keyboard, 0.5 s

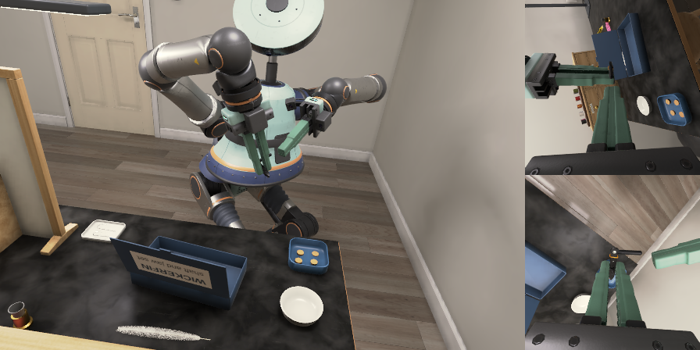R 24 292 560, 30 94 15, 83 -33 45, 8. L 68 275 609, -55 39 -74, 23 92 31, 0. Camera 473, 4 49 87, 100 -8 0

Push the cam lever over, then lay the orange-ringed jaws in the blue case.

R> d1 w1 x8 L> a11 f5 s10
